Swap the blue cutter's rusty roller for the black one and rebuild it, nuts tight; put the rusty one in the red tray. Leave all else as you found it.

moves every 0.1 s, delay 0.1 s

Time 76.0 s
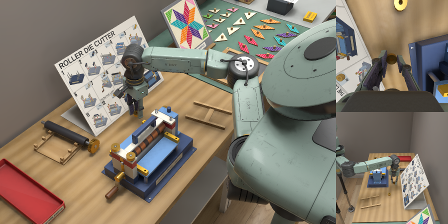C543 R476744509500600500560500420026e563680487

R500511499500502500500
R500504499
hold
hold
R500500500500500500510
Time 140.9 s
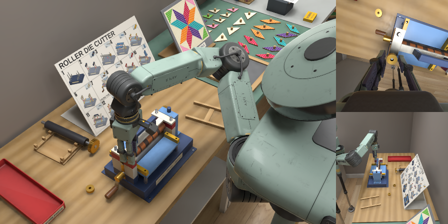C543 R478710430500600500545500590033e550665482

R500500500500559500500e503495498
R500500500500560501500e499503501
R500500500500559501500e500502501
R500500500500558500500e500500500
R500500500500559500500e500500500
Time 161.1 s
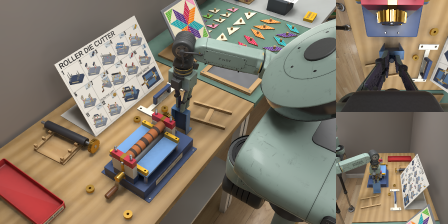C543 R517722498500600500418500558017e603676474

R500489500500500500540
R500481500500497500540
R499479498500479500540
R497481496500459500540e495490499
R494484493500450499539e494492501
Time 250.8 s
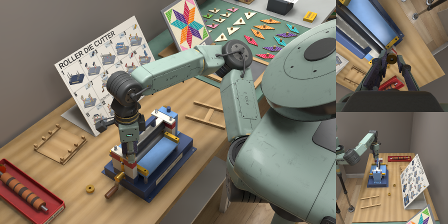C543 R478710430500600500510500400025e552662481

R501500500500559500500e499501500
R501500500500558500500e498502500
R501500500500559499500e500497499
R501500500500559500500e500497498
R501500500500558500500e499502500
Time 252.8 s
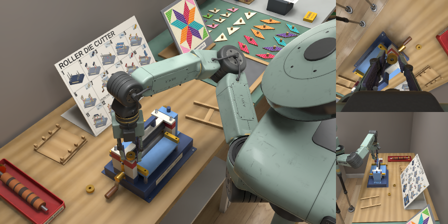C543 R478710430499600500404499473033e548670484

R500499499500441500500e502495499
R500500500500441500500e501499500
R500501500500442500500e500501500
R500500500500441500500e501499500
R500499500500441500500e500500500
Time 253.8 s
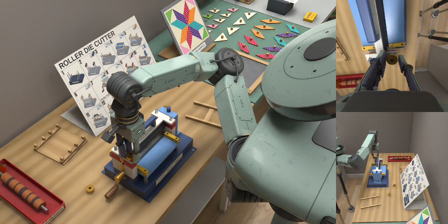C543 R478710430500600500582500443032e547672484

R500500500500442500500e500498499
R500500500500442500500e498502500
R500500500500441500500e498502500
R500500500500441500500e500498499
R500500500500442500500e498499499
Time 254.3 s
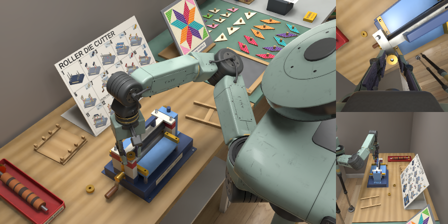C543 R478710430500600500587500549032e547672484

R500500500500440500500e500499500
R500500500500442500500e501497499
R500500500500442500500e496508502
R500500500500446500500e497507502
R500500501500466500500e500498499
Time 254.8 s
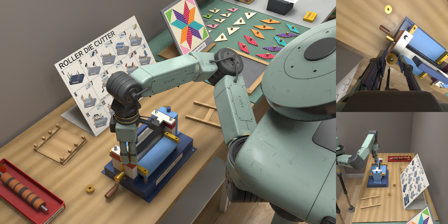C543 R478710430500600500494500600032e546673484

R500500500501488500500
R500500500
R500500500500500500500
hold
R500500500500500500489
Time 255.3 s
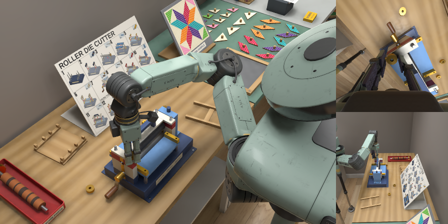C543 R478710430500600500464500593033e546673484

hold
hold
hold
hold
hold
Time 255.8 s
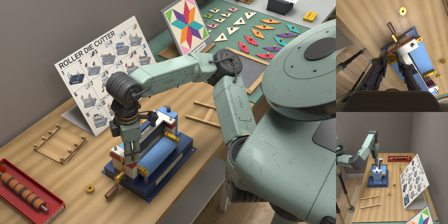C543 R478710430500600500464500593026e546673484

R500500500500505500500
R500500500500525500500
R500500500500547500500e513475492
R500500500500557500500
R500500500500559500500e510481493
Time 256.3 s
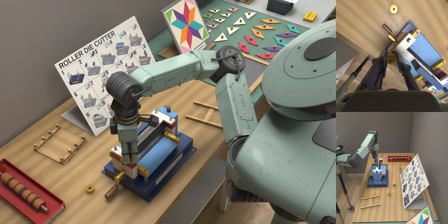C543 R478710430500600500501500600025e549667482

R500500500500558500500e502497499
R500500500500558500500e501499500
R500500500500558500500e502497499
R500500500500559500500e501500500
R500500500500560500500e499503501
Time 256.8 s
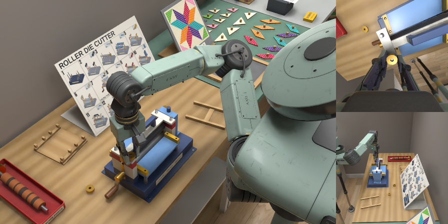C543 R478710430500600500590500543025e552662480

R500500500500559500500e500500500
R500500500500560500500e500500500
R500500500500558500500e499501500
R500500500500558500500e499502501
R500500500500559500500e500498499
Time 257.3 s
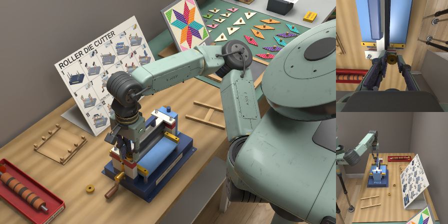C543 R478710430500600500578500437025e552662481

R500500500500558500500e500499499
R500500500500560500500e499501500
R500500500500560500500e499501500
R500500500500559500500e500497498
R500500500500559500500e500498499
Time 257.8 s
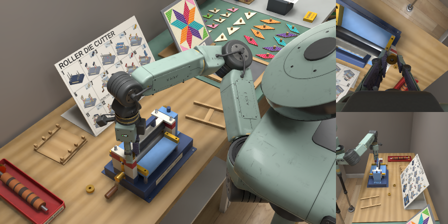C543 R478711430500600500477500403025e552663481

R500500500500559500500e499501500
R500500500500559500500e498502501
R500500500500558500500e498503501
R500500500500559500500e501496498
R500500500500556500500e501498499
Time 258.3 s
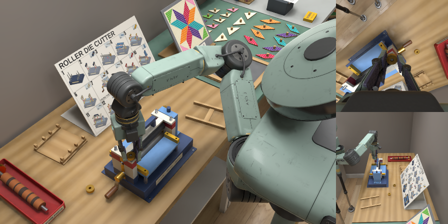C543 R478711430500600500403500477025e552663481

R500500500500535500500e499502501
R500500500500512500500
hold
hold
R500500500500500500510
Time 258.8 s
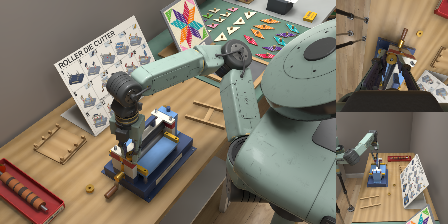C543 R478711430500600500405500531025e552662481

R500500500500500500507
hold
hold
R500500500500495500500
R500500500500475500500
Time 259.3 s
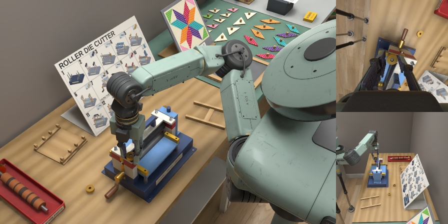C543 R478711430500600500405500531033e552662481

R500500500500453500500e487527510
R500500500500443500500e488525509
R500501500500441500500e492514504
R500500500500440499500e498501500
R500500500500442500500e500498499
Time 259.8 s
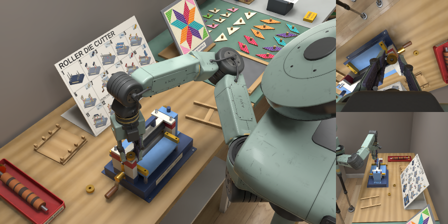C543 R478711430500600500408500461033e547672484

R500500500500442500500e500502501
R500500500500442500500e499501500
R500500500500441500500e501498499
R500500500500441500500e500500500
R500500500500441500500e499503501
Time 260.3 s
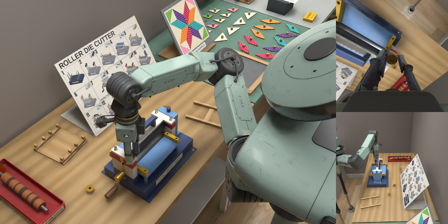C543 R478711430500600500506500400033e547671484

R500500500500441500500e500500500
R500500500500441500500e501499500
R500500500500442500500e499502501
R500500500500441500500e499501500
R500500500500441500500e501498499
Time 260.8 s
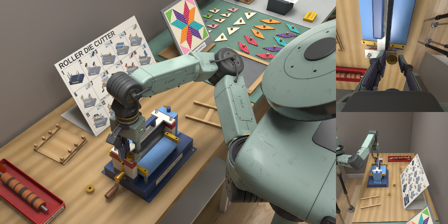C543 R478711430500600500592500461033e547672484

R500500500500440500500e499501500
R500500500500441500500e499501500
R500500500500441500500e500498499
R500500500500441500500e499500500
R500500500500441500500e500499500
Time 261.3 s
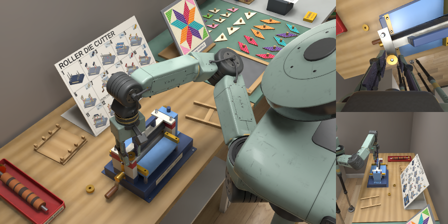C543 R478711430500600500575500566033e547672484

R500500500500440500500e501497499
R500500500500440500500e495509502
R500500500500444500500e492514503
R500501501500466500500
R500500500501488500500
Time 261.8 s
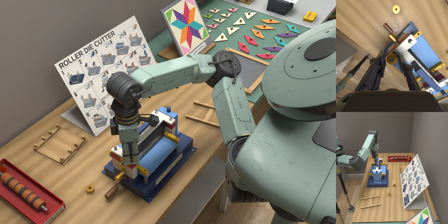C543 R478711430500600500475500597033e545675485

hold
R500500500500500500500
hold
R500500500500500500489
hold
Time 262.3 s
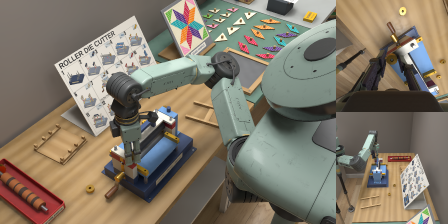C543 R478711430500600500465500594033e545676485

hold
hold
R500500500500504500500e503495499
R500500500500525500500e509483496
R500500500500547500500
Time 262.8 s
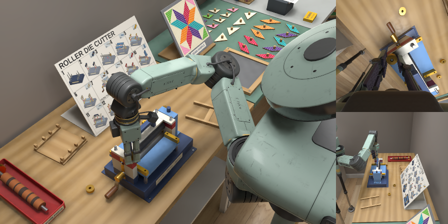C543 R478711430500600500467500594026e545675485

R500500500500557500500
R500500500500559500500
R500500500500558500500e508484494
R500500500500558500500e502498499
R500500500500559500500e499504502
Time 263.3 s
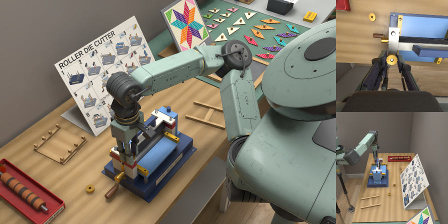C543 R478711430500600500554500584026e552662481

R500500500500559500500e500501500
R500500500500559500500e502497499
R500500500500559500500e500500500
R500500500500559500500e498503501
R500500500500559500500e500500500
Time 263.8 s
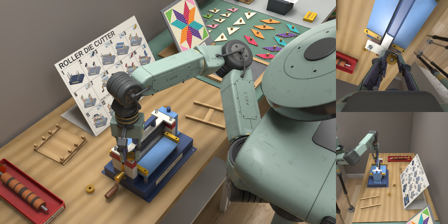C543 R478711430500600500597500477026e552662481

R500500500500558500500e501496498
R500500500500559500500e500499499
R500500500500559500500e497504501
R500500500500558500500e499500500
R500500500500559500500e501496498
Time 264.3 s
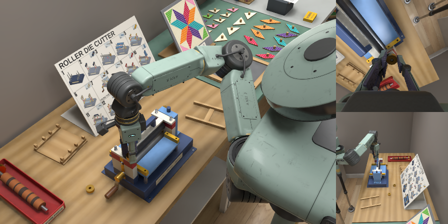C543 R478711430500600500521500402026e552663481

R500500500500560500500e500499499
R500500500500559500500e497503501
R500500500500559500500e499500500
R500500501500559500500e501496498
R500500501500559500500e500499499
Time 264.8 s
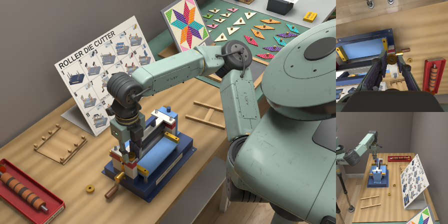C543 R478711430500600500421500438026e552662481

R500500500500559500500e498503501
R500500500500555500500e500498499
R500500500500534500500
R500500500500512500500
hold
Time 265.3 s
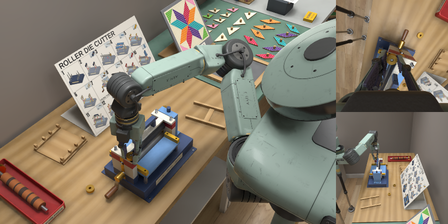C543 R478711430500600500404500529026e552661480

hold
R500500500500499500510
R500500500500499500507
hold
hold
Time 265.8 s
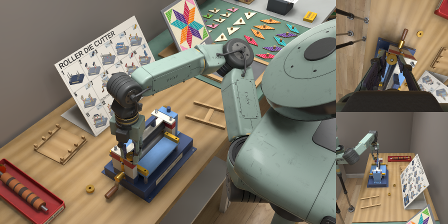C543 R478711430500600500405500530033e553661480

R500500500500496500500
R500500500500476500500
R500500500500454500500e488527511
R500500500500443500500
R500500500500441500500e491517505
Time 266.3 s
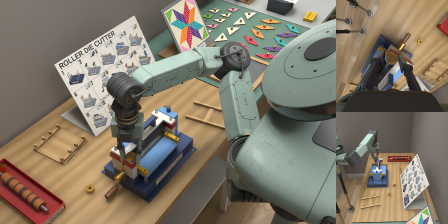C543 R478711430500600500400500495033e550666482

R500500500500442500500e497505501
R501500500501443500500e498503501
R500500500500443500500e501499500
R500500500500441500500e502497499
R500500500500441500500e499501500
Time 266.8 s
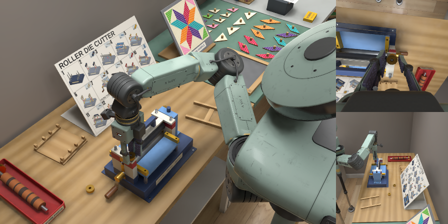C543 R478711430500600500460500408033e547671484

R500500500500442500500e499501500
R500500500500442500500e501498499
R500500500500442500500e500500500
R500500500500441500500e497502500
R500500500500442500500e500499500
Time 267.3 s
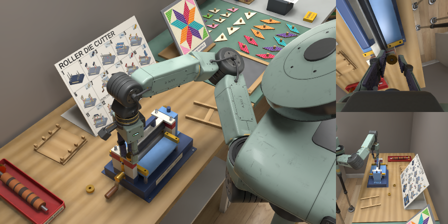C543 R478711430500600500565500424033e547672484

R500500500500442500500e500498499
R500500500500441500500e498502500
R500500500500442500500e500500500
R500500500500445500500e500500500
R500500500500466500500e500500500
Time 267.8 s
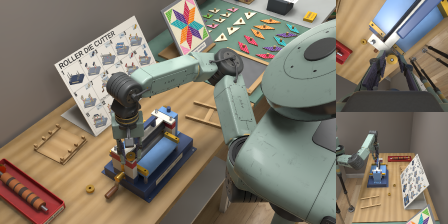C543 R478711430500600500597500524033e547672484

R500500500500489500500
hold
R500500500
R500500500500501500479
hold
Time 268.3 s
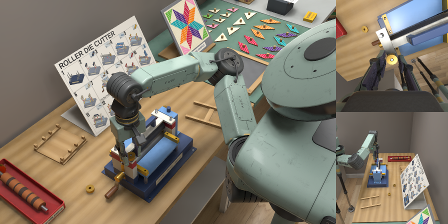C543 R478711430500600500585500553033e547672484

R500500500500500500500
hold
hold
hold
R500500500500504500500
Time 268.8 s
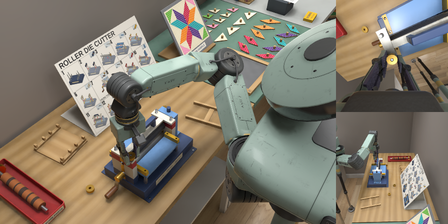C543 R478711430500600500585500552025e547672484

R500500500500525500500
R500500500500547500500
R500500500500556500500e512476491
R500500500500558500500e507485494
R500500500500559500500e502495498
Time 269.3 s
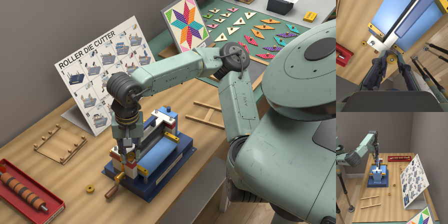C543 R478711430500600500600500497025e551664481

R500500500500558500500e500500500
R500500500500558500500e499502501
R500500500500559500500e500500500
R500500500500558500500e500500500
R500500500500558500500e500500500
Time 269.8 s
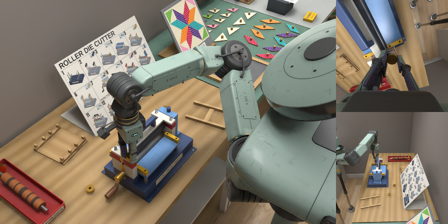C543 R478711430500600500540500409025e552663481

R500500500500559500500e499502501
R500500500500560500500e500500500
R500500500500559500500e500500500
R500500500500559500500e500500500
R500500500500559500500e502496498
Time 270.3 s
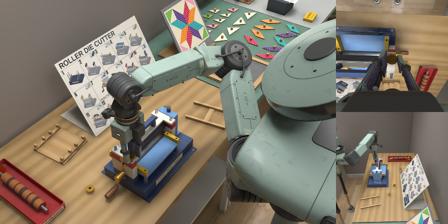C543 R478711430500600500436500423025e552663481

R500500500500557500500e501497499
R500500500500549500500e499502501
R500500500500540500500e499503501
R500500500500532500500
R500500500500523500500
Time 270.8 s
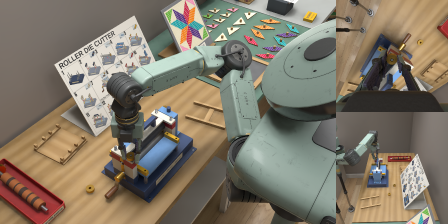C543 R478711430500600500400500509025e552663481

R500500500500514500500
hold
hold
R500500500500502500510
R500500500500502500508
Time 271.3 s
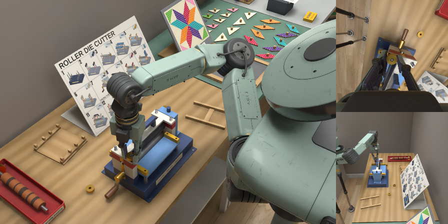C543 R478711430500600500404500529025e553660479

hold
hold
R500499500500500500500
R500491500
R498481500500496500500e496498499
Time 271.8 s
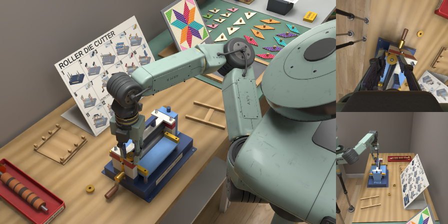C543 R478711430500600500405500531033e553660479

R491475500500480500500e484504501
R481476499500462500500e471511503
R470493499500452500500
R461509499500447500500
R461522499500447500500
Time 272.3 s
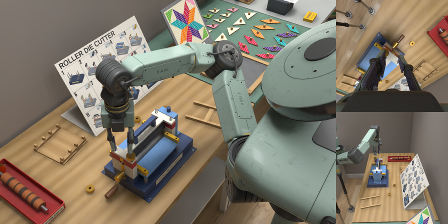C543 R470701430500600500402500482033e542664480

R464529499500447500500e468519498
R468533499501446501500e475515497
R471536499501446501500e480512497
R474540499500446501500e481519498
R477541500500446501500
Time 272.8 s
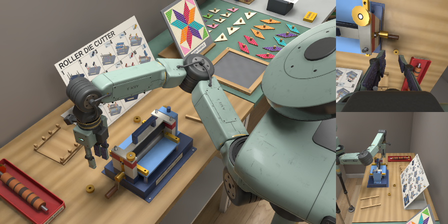C543 R451716429501600500463500407033e524674478

R483542500500447501500
R488542499500449501500
R494534499500462501500
R498523500500476500500
R500512500500488500500
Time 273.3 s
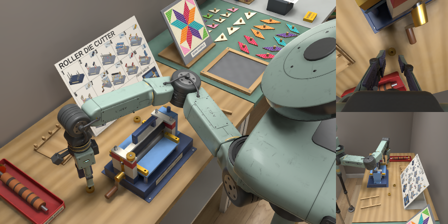C543 R443738428500600500552500415033e517689478

hold
hold
hold
R500505500500500500507
R500510500
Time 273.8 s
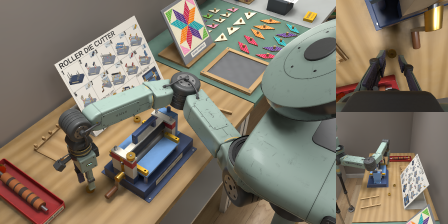C543 R443741428500600500561500421033e517691479

R500514500
R500515500
R500514500
R500511500
R500506500
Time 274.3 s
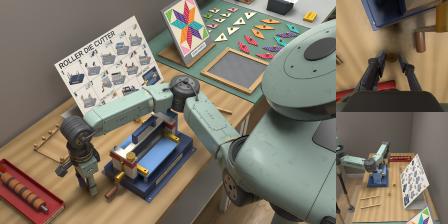C543 R443748428500600500561500421040e517694479

hold
hold
R500500500500500500481
hold
hold
hold
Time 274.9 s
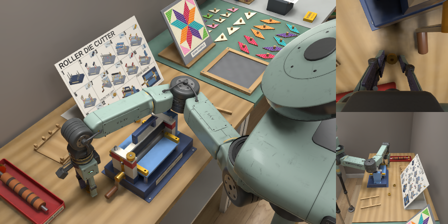C543 R443750428500600500561500421034e517695479

hold
hold
R500499500
R500491500500496500500
R500481500500488500500
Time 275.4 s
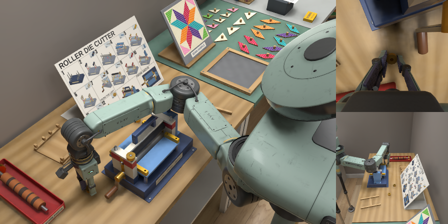C543 R443750428500600500561500421025e517695479

R501471500500471500500
R503464501500454500500
R505460503500446500500e505476499
R507461503500446500500e509466498
R510461504500444500500e512469499
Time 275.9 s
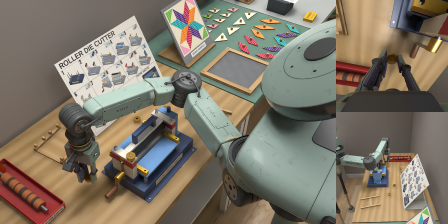C543 R444734429500600500596500472025e518687479

R512464505500445500500e513474499
R515466507500446499500e514480500
R518467508500445499500e517482501
R522469509500445499500e520486503
R525472510500445500500e523487503
